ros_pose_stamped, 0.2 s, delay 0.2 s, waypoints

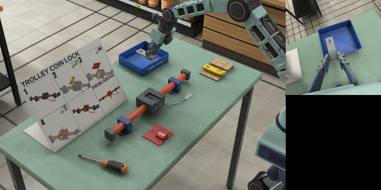R 753 -62 974, 43 -4 -90, -11 -99 -1, 31. Base. Camera -248 1197 2025, 50 -60 -63, -77 -64 -1
pose: {position: {x: 0.7527, y: -0.0618, z: 0.9739}, orientation: {x: 0.974, y: -0.056, z: 0.219, w: 0.008}}
gripper: {position: 0.0314}
base: {forward: 0.0000, left: 0.0000, turn_left: 0.000}

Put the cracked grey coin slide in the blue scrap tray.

pose: {position: {x: 0.8042, y: -0.1065, z: 0.9398}, orientation: {x: 0.973, y: -0.058, z: 0.225, w: 0.009}}
gripper: {position: 0.0262}
base: {forward: -0.0003, left: -0.0001, turn_left: 0.000}
